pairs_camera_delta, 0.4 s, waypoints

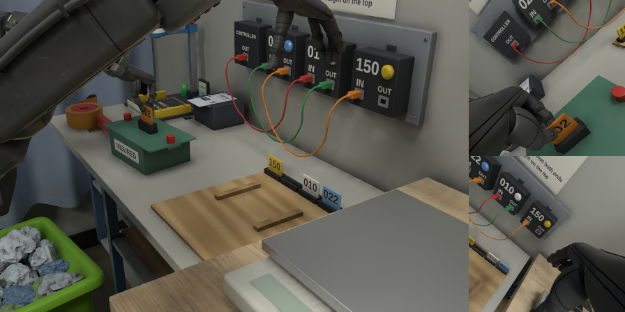R 100 -149 748, 1 92 40, 86 -21 47, 81, tips 13 -10 103, 18 89 104, 3 90 105, -11 90 102, -24 88 86. L -218 -120 1207, 3 89 46, -77 32 -56, 0, tips 12 -33 104, 19 -44 105, 4 -45 105, -9 -36 47, -18 -35 43. Base. Camera 512, -1 -91 -40

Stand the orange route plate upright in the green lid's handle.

R: position x=+0 y=+0 z=+0 rotation rx=+0.1 ry=+0.0 rz=+0.0 | L: position x=+0 y=+10 z=+4 thumb thumb_x=+2 thumb_y=-13 thumb_z=-4 index index_x=-1 index_y=+8 index_z=-3 middle middle_x=+0 middle_y=+6 middle_z=-3 ring ring_x=+1 ring_y=+1 ring_z=+0 little little_x=+1 little_y=+1 little_z=+1 | base forward=+0 left=+0 turn_left=+0.0
